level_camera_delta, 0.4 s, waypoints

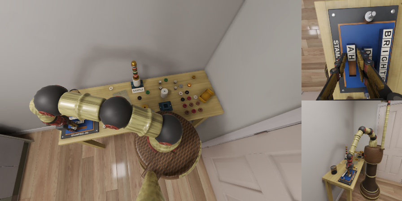R -597 1013 244, 1 100 1, -18 0 98, 29. Camera 1070, 1 90 43, 100 -1 0

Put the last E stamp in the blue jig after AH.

R509459501500499500500
